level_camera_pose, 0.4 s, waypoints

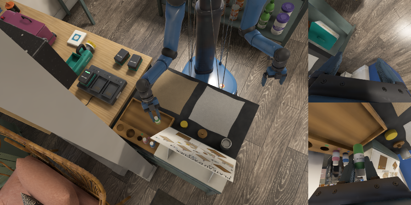R -174 1294 446, 24 74 -63, 94 -1 35, 29. L 533 1362 666, 1 97 -26, 100 0 4, 94. Base. Camera 2278, -13 91 39, 99 14 0
R457823361524574437594499535029 L633841416501597474600500504094 B500500500

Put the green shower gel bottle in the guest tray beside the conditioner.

R429828343524574437594499534023
